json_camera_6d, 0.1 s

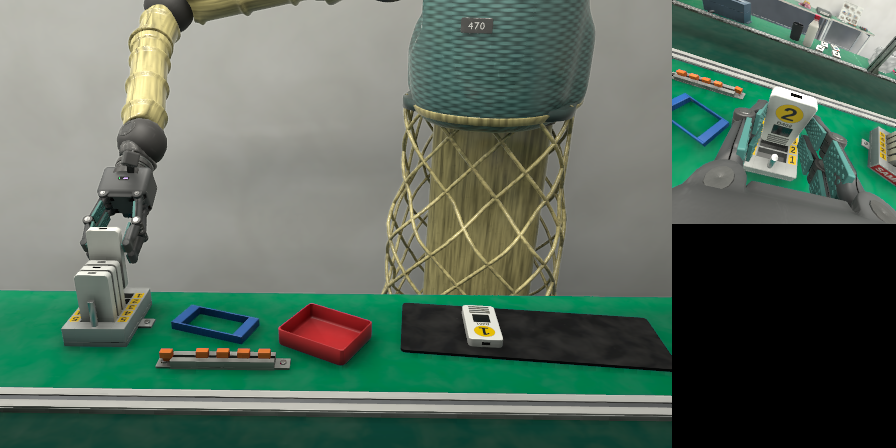R -355 34 952, -2 79 -61, -100 -2 1, 50. Base. Camera 1257, 0 -93 -37
{"arm": {"position": [-0.355, 0.034, 0.952], "rotation": [0.005, -0.615, -0.789, -1.000, -0.016, 0.005], "gripper": 0.050}, "base": [0.000, 0.000, 0.000]}

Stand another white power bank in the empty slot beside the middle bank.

{"arm": {"position": [-0.356, 0.058, 0.961], "rotation": [0.012, -0.615, -0.788, -1.000, -0.023, 0.003], "gripper": 0.040}, "base": [0.000, 0.000, 0.000]}
